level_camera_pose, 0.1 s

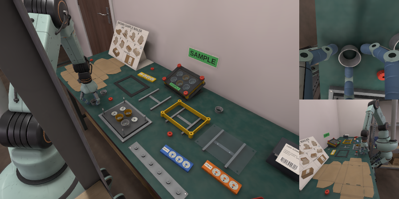R -370 675 788, 0 100 1, 93 0 36, 49, tips 0 -33 146, 28 16 146, -29 16 146. Base. Camera 694, -2 65 76, 100 4 0
R408669447500600501593500536049t500500500i500500500m500500500 B500500500

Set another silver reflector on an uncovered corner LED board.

R408669447500600501593500536045t500504500i496498500m503498500
